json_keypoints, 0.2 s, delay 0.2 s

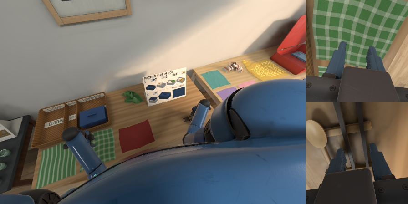R 317 -512 786, 0 1 -100, 100 1 0, 46. L 365 325 903, -1 1 -100, -100 -1 1, 39. Base. Camera 94 -24 1661, 49 -18 -85, -35 -94 0
{"right": {"points": [316.8, -512.6, 906.0, 283.9, -512.3, 786.0, 349.5, -511.6, 786.0]}, "left": {"points": [365.6, 324.6, 1022.6, 335.2, 325.0, 902.8, 394.5, 325.7, 902.4]}, "base": [0.0, 0.0, 0.000]}

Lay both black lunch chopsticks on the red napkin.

{"right": {"points": [317.1, -512.1, 898.7, 285.0, -511.9, 778.7, 349.3, -511.2, 778.7]}, "left": {"points": [365.6, 324.6, 1022.6, 335.2, 324.9, 902.8, 394.5, 325.6, 902.4]}, "base": [0.0, -0.1, 0.000]}
